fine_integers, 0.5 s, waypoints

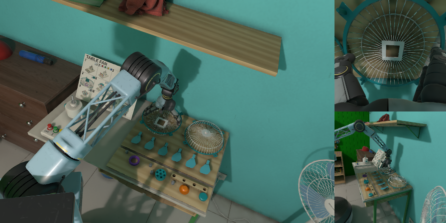R 651 -549 74, 1 0 -100, 53 85 0, 152, tips 0 -104 165, 30 110 169, 0 117 162, -30 110 169. Camera -314 -244 1151, 67 -22 -71, -18 -97 14
65095,-54884,7404,8722,30126,7,15230,0,-10363,16534,3034,11031,16860,0,11675,16163,-3034,11015,16881

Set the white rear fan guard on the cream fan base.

62736,-49829,18081,8722,30125,30,15230,0,-14270,12999,3034,13697,13960,0,11604,16152,-3034,13352,14256
